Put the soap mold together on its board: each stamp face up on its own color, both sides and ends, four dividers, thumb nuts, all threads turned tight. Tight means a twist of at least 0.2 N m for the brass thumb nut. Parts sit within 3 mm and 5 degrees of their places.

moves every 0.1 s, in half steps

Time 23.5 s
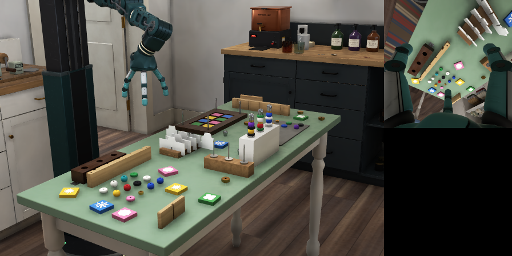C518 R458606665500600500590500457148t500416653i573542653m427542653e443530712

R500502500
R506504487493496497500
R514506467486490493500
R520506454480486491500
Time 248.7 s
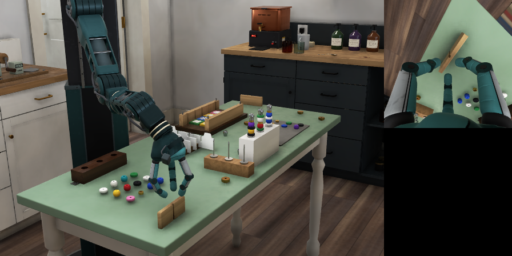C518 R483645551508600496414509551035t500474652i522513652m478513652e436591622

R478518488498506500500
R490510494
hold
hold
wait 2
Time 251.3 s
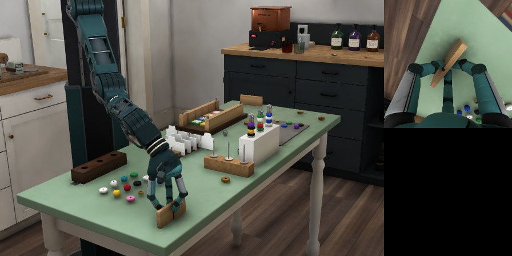C518 R482656550508600495415509552014t500482653i513507651m489506652e435590621

R500500500m514492490
R502486500500498500500t500516493i491494495m513492492
R508472506t500515493i493495496m511493493
R526464520500494500500i494495497m510492494
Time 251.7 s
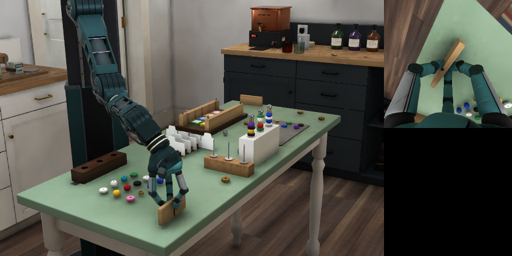C518 R482652550508600495415509551008t500482653i508505649m492505650e435591622

R548464538500488500500i494495496m509492494
R568460558502484500500i494495496m509492494
R580458574502482500500i495494496m509491494
R584456582500480500500t500516492i495494496m508491494
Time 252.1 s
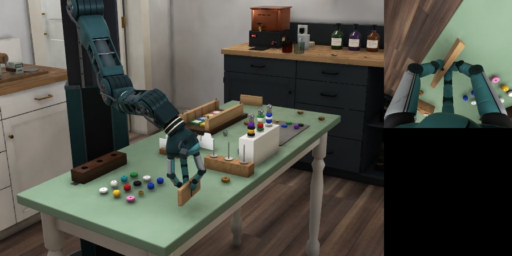C518 R496643562509600496409509541008t500482653i508505650m492504651e440593627

R580456586500478500500i495494496m508490494
R576454592500478500500i495493496m508490494
R572454594500478500500i496493496m507490494
R568454596502478500500i496493497m507489494
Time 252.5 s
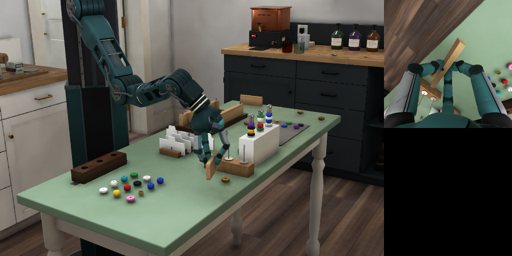C518 R513633582509600497404509526008t500482653i508505650m492504651e448595635

R564454600502478500500i496493497m507489494
R560452604502478500500i497493497m506489494
R554454606502478500500i497493497m506489494
R548452608500478500500t500517492i497493497m506488494
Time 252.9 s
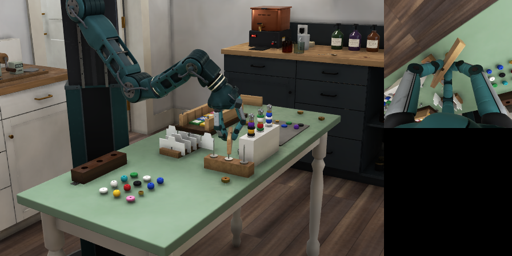C518 R526622605509600499401509510008t500482653i508505650m492504651e455594643

R544452610500478500500i498493497m506488494
R538452612502478500500i498492497m505488494
R532454614502478500500i498492497m505488494
R526456616502476500500i499492497m505488494
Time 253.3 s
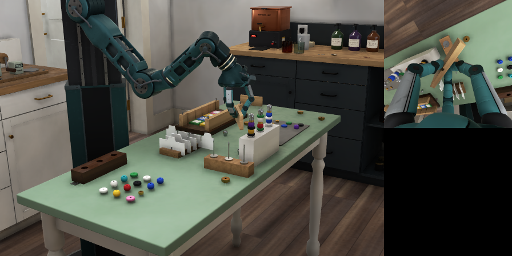C518 R535611629509600500401509493008t500482653i508505650m492505651e463593652

R522462620502476500500i499492498m505488495
R516474624500476500500t500517491i499492498m505488495
R508488626500476500500i499492498m505489495
R500504626502474500500i499491498m505489495
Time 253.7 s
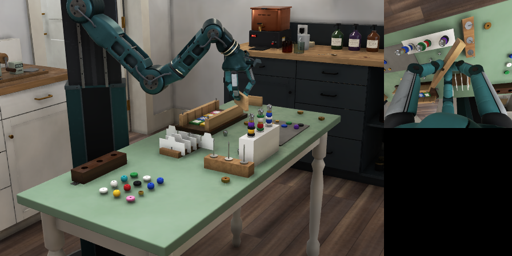C518 R538605653509600502403509477008t500482653i509505650m492505651e467592663

R496514626502474500500i500491498m505489495
R488526624500476500500i500491498m505489495
R482538622500476500500i500491497m505489495
R476542620502476500500i500491497m505489495
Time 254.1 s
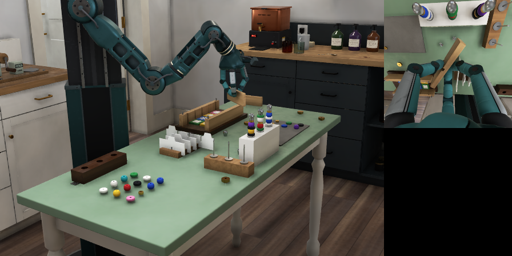C518 R537609681508600503409509459008t500482653i509505650m492505651e464597676

R470542618502474500500i500491498m505489495
R464542614502474500500i500491498m505489495
R456544612502476500500i500491498m505489495
R450544610500476500500i500491498m505489495
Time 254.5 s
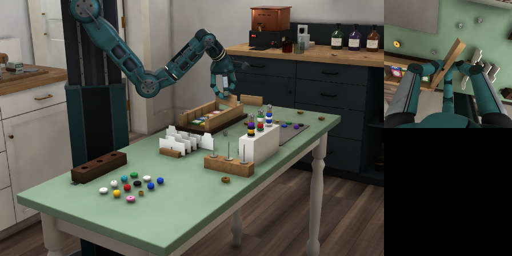C518 R530618706507600505419509442008t500482652i509505650m492505651e457602686

R444544608500474500500i500491498m505489495
R440544604502474500500i500491498m505489495
R436542598502474500500i500491498m505489495
R438538584502478500500i500491498m505489495
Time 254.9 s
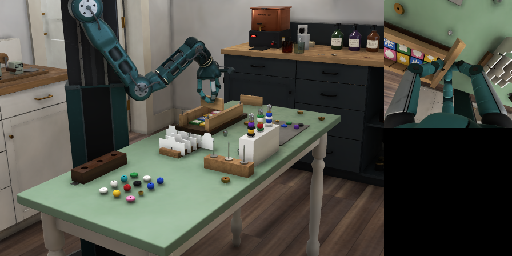C518 R516628733506600507433509426008t500482652i509505650m492505651e447606694

R444534572500480500500i500491498m505489495
R452530556500484500500i500491498m505489495
R462528540502488500500i500491498m505489495
R478524522i500491498m505489495
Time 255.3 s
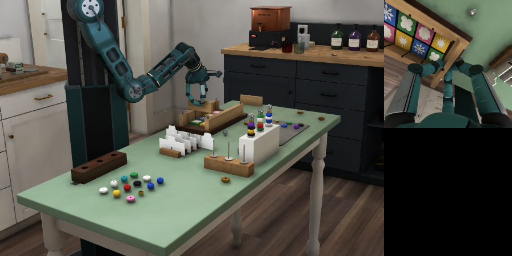C518 R505635746506600507443509418008t500482652i509505650m492505651e441609696

R490522510500496502500i500491498m505489495
R496514504500498502500i500491498m505489495
Ri500491498m505489495
Ri500491498m505489495
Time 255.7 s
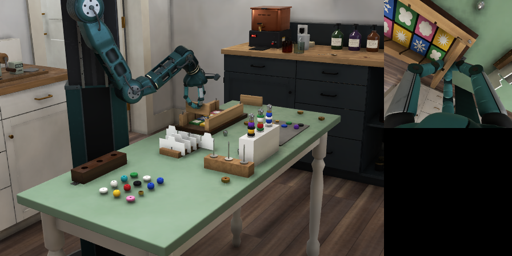C518 R503637747505600507444509417008t500482652i509505650m492505651e439609696

Ri500491498m505489495
Ri500491498m505489495
Ri500491498m505489495
Ri500491498m505489495
Ri500491498m505489495
Ri500491498m505489495
Ri500491498m505489495
Ri500491498m505489495
Ri500491498m505489495
R500504500496500500500i500491498m505489495
R500508500494498502500i500491498m505489495
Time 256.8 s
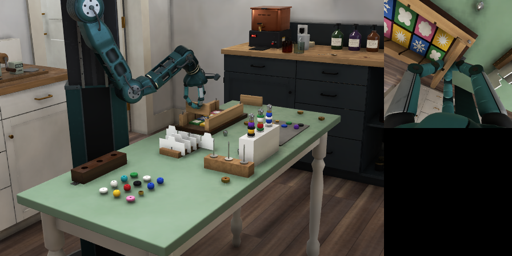C518 R503638747504600506444507417008t500482652i509505650m492505651e440609697

R500508500i500491498m505489495
R500508500i500491498m505489495
R500510500498500500500i500491498m505489495
R500510500i500491498m505489495
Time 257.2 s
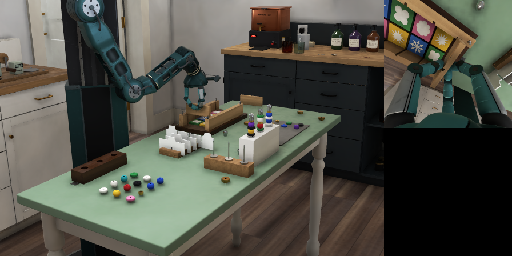C518 R504639747504600504445506417008t500482652i509505650m492505651e440609697

R500508500i500491498m505489495
R500508500i500491498m505489495
R500508500i500491498m505489495
R500506500i500491498m505489495
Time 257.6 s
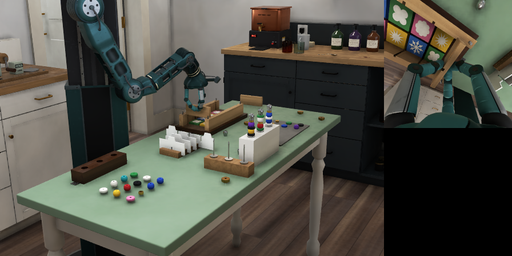C518 R504641747504600504445505417008t500482652i509505650m492505651e440609697

Ri500491498m505489495
Ri500491498m505489495
Ri500491498m505489495
Ri500491498m505489495
Ri500491498m505489495
Ri500491498m505489495
Ri500491498m505489495
Ri500491498m505489495
Ri500491498m505489495
Ri500491498m505489495
Ri500491498m505489495
Ri500491498m505489495
Ri500491498m505489495
R498504500i500491498m505489495
R498508500i500491498m505489495
R500512500i500491498m505489495
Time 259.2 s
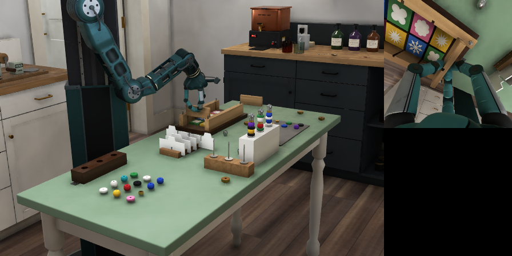C518 R503641747504600504445505417008t500482652i509505650m492505651e439609697

R500512500i500491498m505489495
R500512500i500491498m505489495
R500514500i500491498m505489495
R500514500i500491498m505489495
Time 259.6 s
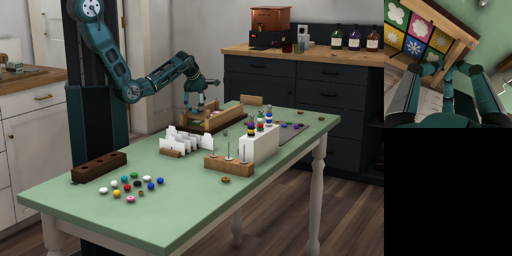C518 R503644747504600504445505417008t500482652i509505650m492505651e439609696

R500514500i500491498m505489495
R500514500i500491498m505489495
R500512500i500491498m505489495
R500512500i500491498m505489495
